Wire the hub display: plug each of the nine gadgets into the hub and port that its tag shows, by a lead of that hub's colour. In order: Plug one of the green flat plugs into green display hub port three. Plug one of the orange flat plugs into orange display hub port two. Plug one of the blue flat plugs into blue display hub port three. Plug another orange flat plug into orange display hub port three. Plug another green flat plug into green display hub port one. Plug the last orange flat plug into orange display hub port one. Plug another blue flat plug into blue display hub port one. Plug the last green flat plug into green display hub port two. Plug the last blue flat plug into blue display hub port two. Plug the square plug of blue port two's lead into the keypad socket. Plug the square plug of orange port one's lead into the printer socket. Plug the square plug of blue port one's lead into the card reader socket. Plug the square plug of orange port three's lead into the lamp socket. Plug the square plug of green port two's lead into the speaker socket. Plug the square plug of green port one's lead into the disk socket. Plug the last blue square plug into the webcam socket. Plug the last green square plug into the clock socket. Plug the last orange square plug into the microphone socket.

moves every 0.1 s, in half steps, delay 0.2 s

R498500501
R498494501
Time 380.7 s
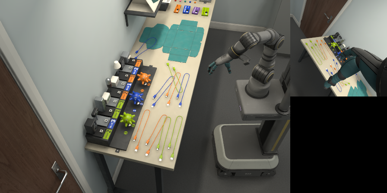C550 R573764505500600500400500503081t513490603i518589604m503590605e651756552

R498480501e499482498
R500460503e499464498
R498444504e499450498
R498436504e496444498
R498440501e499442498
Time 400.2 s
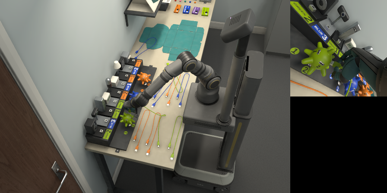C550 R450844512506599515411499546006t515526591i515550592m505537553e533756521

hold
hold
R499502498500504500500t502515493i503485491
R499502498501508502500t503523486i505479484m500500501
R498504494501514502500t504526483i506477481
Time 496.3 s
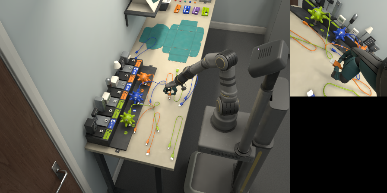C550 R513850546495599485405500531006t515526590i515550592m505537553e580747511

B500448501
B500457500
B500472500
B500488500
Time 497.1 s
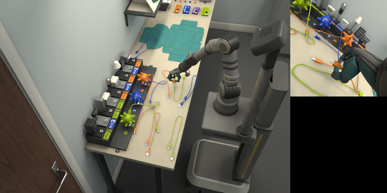C550 R520850572495599484405500531006t515526590i515550592m505537553e588747538

hold
hold
hold
hold
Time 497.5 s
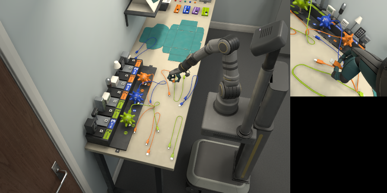C550 R521850572495599484405500531006t515526590i515550592m505537553e588747538

hold
hold
hold
hold
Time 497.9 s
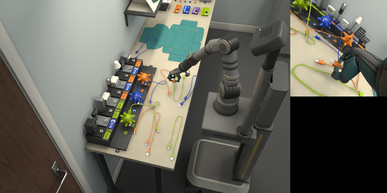C550 R521850572495599484405500531006t515526590i515550592m505537553e588747538

R491476509
R478454521500498503500t500503499i501496498
R451432545499496508500
R426428569498494514500i500496498
R403444591498492511500t500502499
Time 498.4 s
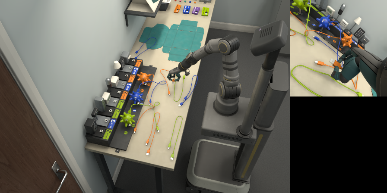C550 R519848573495599484405500531006t515526590i516550592m505537553e587747537

R389464603500492507500m500500501
R379486605506494498500t500503499
R376504598510496493500
R376522575511498492500t500504498i501495497m500500499
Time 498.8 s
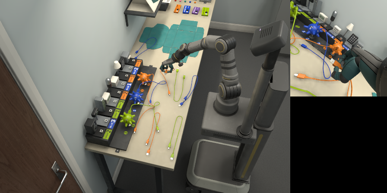C550 R506838585490598483404495527006t515526590i515550591m505537553e583750544

R384538547511498492500t500505498i501494497
R402542525t500506498i501493497
R424540511t500507497i501493496
R450528502
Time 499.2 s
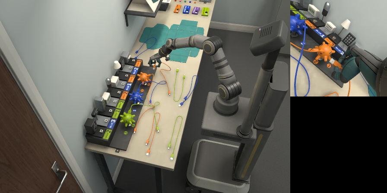C550 R488840599494599487403497525006t515526590i515550591m505537553e570762554

R470518500t500507498i501493497
R484508499t500504499i501495498
R493504500t500503499i501496498m500500501
hold
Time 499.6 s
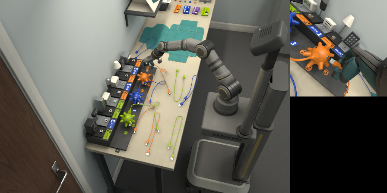C550 R478845600495599489403498524006t515526590i515550592m505537553e562769556

hold
Rm500500501
hold
hold
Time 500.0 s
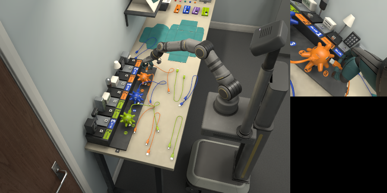C550 R477846600495599489403498524006t515525590i515550592m505537554e561770556

hold
hold
R501498502
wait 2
R499502496503502498500
R497506492506502495500
R495508489506502495500
R495508489
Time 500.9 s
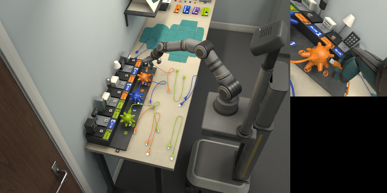C550 R477846600495599490403498525006t515525590i515550592m505537554e561769556

R495508494
R496506495
R496506495
R496504498502502499500
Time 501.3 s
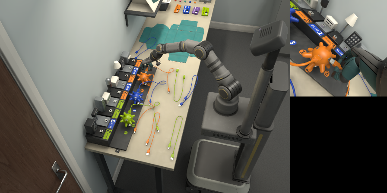C550 R476847599497600492403499525006t515525590i515550592m505537554e560769554

R497504500509508496500
R497502500517516493500
R496498498527520490500
R498494497536522489500
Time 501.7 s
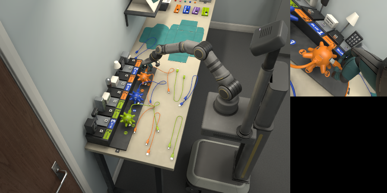C550 R476848599498600494404500528006t514525590i515550592m505537554e559769554

R499492496541520488500
R499490496542518489500t500504499i500495498
R499490496540514491500t501505498i501494497m500500499
R498490497537512490500t501506498
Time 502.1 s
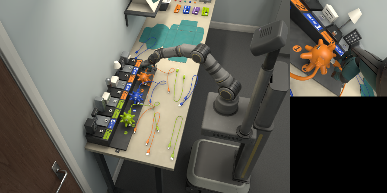C550 R476848598505599512408500538006t514525590i515550592m505537554e554765544

R498490497537510490500t501507497i501493496
R498492497536508491500t501508497i501492496
R498492494537506493500
R498492494535506494500
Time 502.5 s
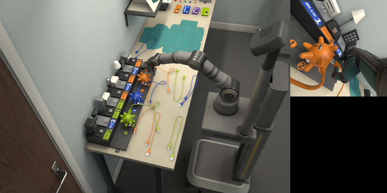C550 R476846599511594531410496544006t514525590i515550592m505537553e548765531

R498492494531508492500
R498492494526510488500m500500499
R498494494522512486500
R498496494518512487500
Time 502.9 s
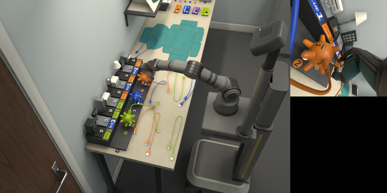C550 R476845598516587547412492546006t514525590i515550592m505537553e542769517

R499496496516508491500
R501498494514504495500
R501498494508498497500
R499498496499496496500
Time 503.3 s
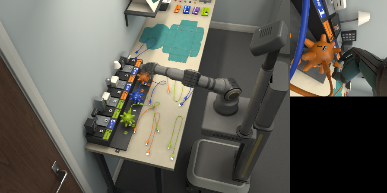C550 R476844598524581554414493550006t514525590i515550592m505537553e538775509

R500498497492494496500t501507497i501493496
R499498498489494495500t501505498i501495497
Rt501504499i501496498m500500501
R499498498
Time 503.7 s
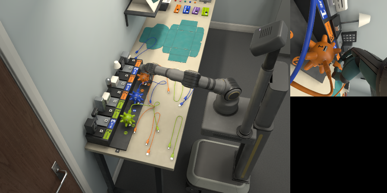C550 R476844597525580554413494548006t514525590i515550592m505537553e538776507

R499498498497498500500m500500502
hold
R500500500
hold
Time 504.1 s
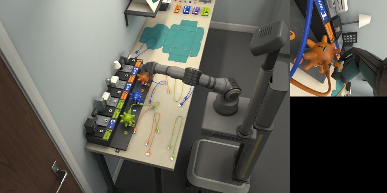C550 R476844597524582552412496547006t514525591i515550592m505537554e539774510

hold
R501502502483500507500
R501502502466500515500t501504498
R501502502451500521500
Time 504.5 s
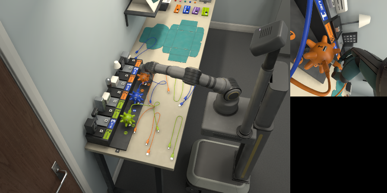C550 R476844596524582552412497547006t514525591i515550592m505537555e539773510

R501498502446498524500t501505498i501495498m500500499
R500496500443498527500
R498494501447498526500t501505498i501494497
R497494500460498519500t501506498i501493497
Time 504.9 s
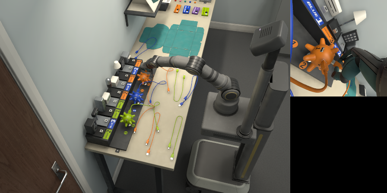C550 R476845596515594530412499547006t514526590i515550592m505537554e544766523

Rt501507497i501492496m500500499
Rt501506498i501493497
Rt501504499i501495498
hold
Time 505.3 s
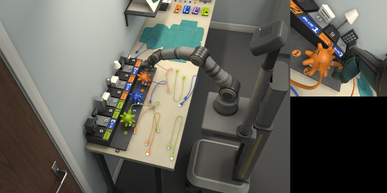C550 R476845596505599510412500547006t514526590i515550592m505537553e552763536

Rm500500501
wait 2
R500502500500504500500t501507497i501493496m500500501
R502504499501508502500t501511495i502489493
R499506496501514502500t502513494i503487492
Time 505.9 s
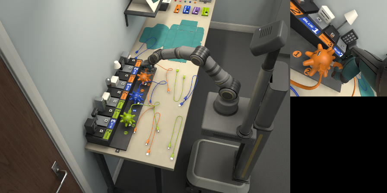C550 R476844595505599510412500547006t515526590i515550592m505537554e552763537

R499508491501516502500m500500499
R497510490500518500500t502516492i503485490
R495512486500518500500t503518490i504482488
R495512486500516500500t504520489i505480486
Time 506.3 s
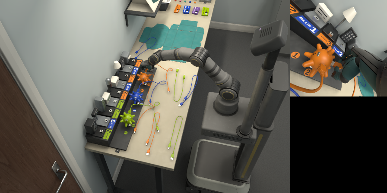C550 R476845595505599510415499553005t514526590i515550592m505537554e551763535

R495510484t505522487i505478483
R495510486500506500500t506524485i506477481
R494510485t506524485i506476480
hold
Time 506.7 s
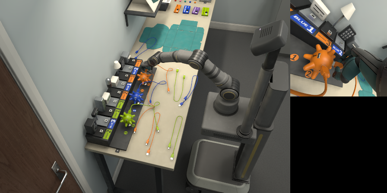C550 R476846595505599510420498560004t512527589i515550592m505537553e549764531

R493510488m500501499
hold
hold
hold
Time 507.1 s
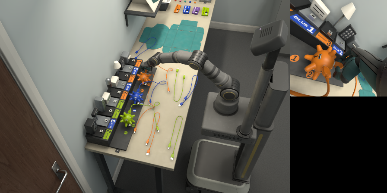C550 R476846594505599510420498560004t512528589i515550592m505538553e548764530

R498504494
R499502496t505519490i505480486
Rt502507497i502492496
R500502497t500499500i500501500
Rt500498500
Rt500498500i499502500
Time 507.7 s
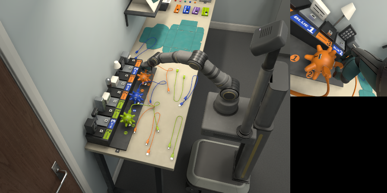C550 R476846594505599510420498560005t512528590i515551593m505538552e548764530

Rt500497500i499502500
Rt500494500i499506499m500499502
Rt501493501i499509499m500499505
Rt502495501i500506499m500498506
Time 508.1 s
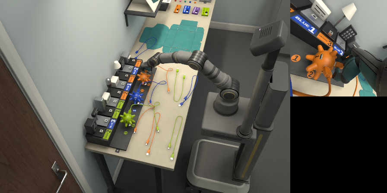C550 R476846594505599509420498560009t511524589i514554593m505538552e548764530

Rm500499506
R500496500m500500505
R496480495i500499500
R493458488m500500503
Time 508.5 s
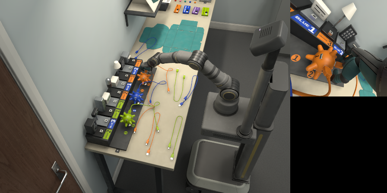C550 R476846594505599510420498560018t513519590i514561592m505536559e548764530

R491422484
R491390484
R495368489
R498360494
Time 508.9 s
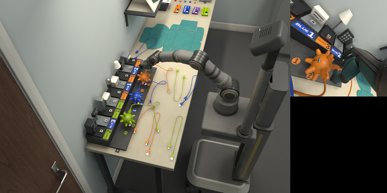C550 R475839592505599510420498560017t513518590i514560592m505536563e549762528

R499378498
R500404500
R500440500
hold
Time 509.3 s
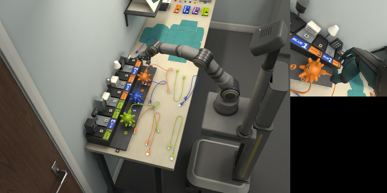C550 R474819591505599510420498560017t513518590i514560592m505536563e554757525

hold
hold
hold
hold
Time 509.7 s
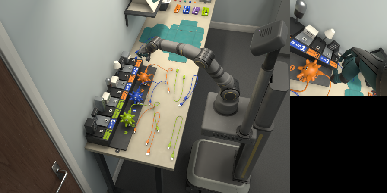C550 R474813591505599510420498560017t513518590i514560592m505536563e555756525

B499504500
B495515500
B490530500
B485543500
B483550501
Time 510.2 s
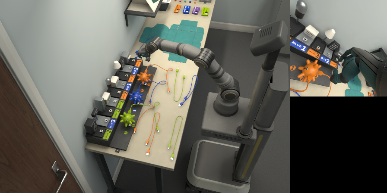C550 R474814589505599509420499560017t513518590i514560592m505536563e555756522

B483550501
B486543500
R501500504 B490531500
B495515500
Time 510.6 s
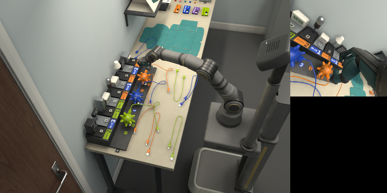C550 R475813567505599510420498560017t513518590i514560592m505536563e556756502

hold
hold
hold
hold
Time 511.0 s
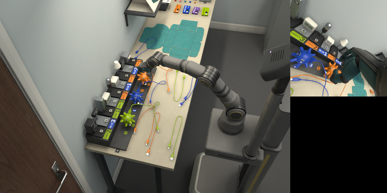C550 R475813559505599510420498560017t513518590i514560592m505536563e557756493

hold
hold
R522500524500498500500t501501500i500499500
R545500549502496499500
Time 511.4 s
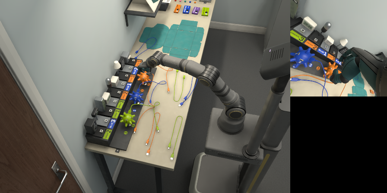C550 R475813559505599510420498560017t513518590i514560592m505536563e557756493

R578500584504492499500
R604498610506486498500
R619500626508482497500
R626498633509480496500
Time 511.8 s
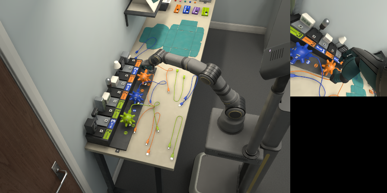C550 R481813565505599510419498558016t514519590i514559592m505536563e559755496

R628500635511478495500
R629504634511476495500
R628516632511476495500
R623536628511476495500
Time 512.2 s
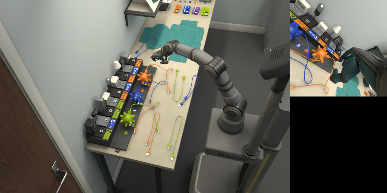C550 R499813585506599515413497550016t514519590i514559592m505536563e567753505

R606574611512476493500
R586614591512476493500
R567648568512478493500
R552666551511480495500
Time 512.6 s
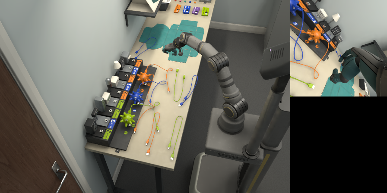C550 R519818605507597522408498538016t514519590i514559592m505536563e573757518

R540662538508482494500
R530648530506486495500e510568562
R520620520
R511594512
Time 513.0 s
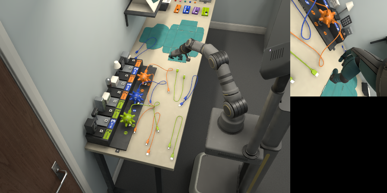C550 R528842615507596528404499527016t514519590i514559592m505536563e576766530

R505562504502498499500
R503538500
hold
R500508500
